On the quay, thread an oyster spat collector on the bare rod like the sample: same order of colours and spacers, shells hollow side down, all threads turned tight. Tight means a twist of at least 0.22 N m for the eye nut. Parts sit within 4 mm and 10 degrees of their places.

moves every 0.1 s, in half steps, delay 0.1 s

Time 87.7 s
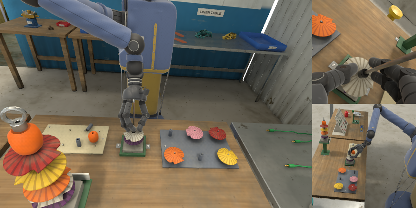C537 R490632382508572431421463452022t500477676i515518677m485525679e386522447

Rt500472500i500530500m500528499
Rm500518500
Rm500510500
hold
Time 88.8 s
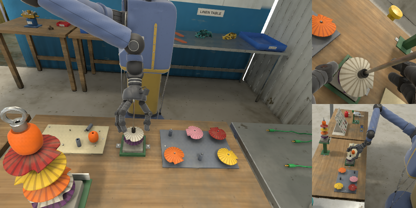C537 R490632382508572431421463452102t500437677i515561678m485561678e386521447

R499494502
R498490501
R498488501
R495488503
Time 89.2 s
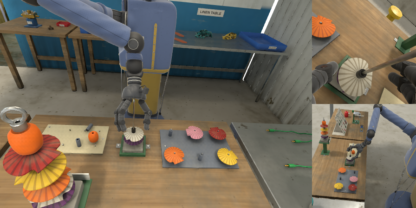C537 R490630382508572431421463452102t500437677i515561678m485561678e386521447

R495484503
R495482503
R495484513
R495488528e496482509
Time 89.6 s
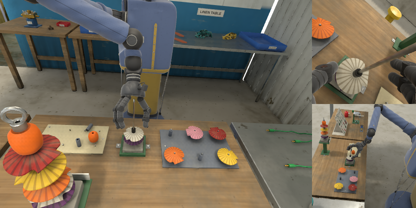C537 R488627382508572431421463452102t500437677i515561678m485561678e384519449

R495484544
R496482555
R505486561
R522494557501500498500
